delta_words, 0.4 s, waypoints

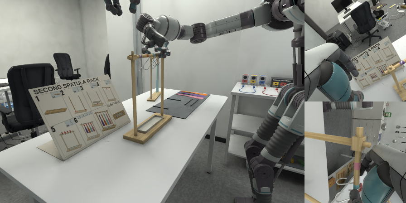R 7 46 883, -28 57 -77, 96 18 -21, 22, tips 24 29 133, 25 88 135, 9 54 92. L -85 -112 607, 2 100 0, 86 -2 -51, 38, tips 21 -29 153, 29 -87 154, 6 -87 154. Base. Camera 420, 0 30 95, 100 1 0

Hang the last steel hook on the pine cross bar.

R right 5 up 12 away 16 close 1t500500500i500500500m500500500 L up 1 open 1t500500500i500500500m500500500 B500500500
